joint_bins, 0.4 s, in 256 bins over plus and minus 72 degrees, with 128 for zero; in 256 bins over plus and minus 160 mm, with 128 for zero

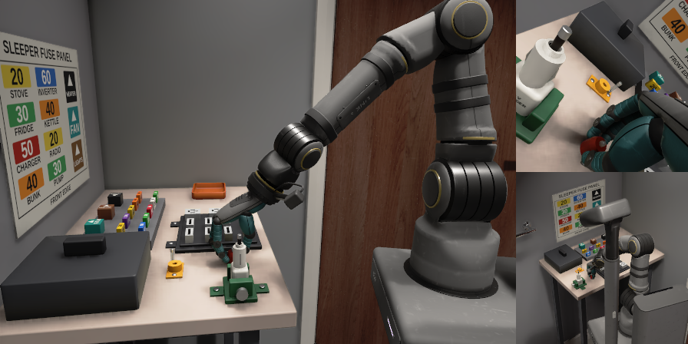R joints -98 -9 -87 135 132 -12 -135, 438 70 897, 0 0 -100, 99 14 0, 12, tips 12 26 104, 21 50 105, 5 51 105. Torso joints 495. Base. Camera 314 629 1188, 14 -96 -24, -99 -15 2

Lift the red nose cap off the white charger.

128 130 128 128 129 129 130 45 127 118 131 129 133 129 128 133 130 128 128 128 128
